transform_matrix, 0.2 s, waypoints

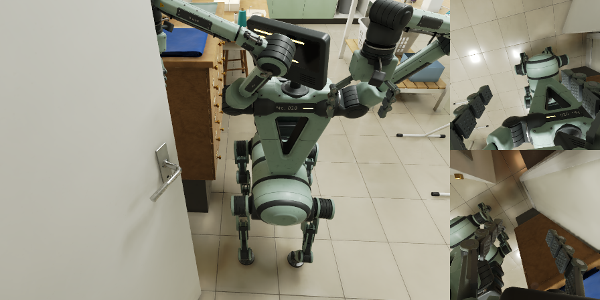R 224 -461 1151, -9 -19 -98, -64 -75 20, 80. L 371 102 1142, 0 0 -100, 0 -100 0, 116. Camera 998 -186 1582, -74 -5 -67, -6 100 -2
right matrix: 0.767 -0.636 -0.092 0.224 -0.640 -0.745 -0.185 -0.461 0.049 0.201 -0.978 1.151; gripper: 0.080
left matrix: 1.000 0.002 0.003 0.371 0.002 -1.000 -0.004 0.102 0.003 0.004 -1.000 1.142; gripper: 0.116

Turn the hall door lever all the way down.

right matrix: 0.765 -0.624 -0.160 0.224 -0.641 -0.714 -0.282 -0.448 0.062 0.318 -0.946 1.150
left matrix: 1.000 0.002 0.001 0.366 0.002 -1.000 -0.001 0.122 0.001 0.001 -1.000 1.145
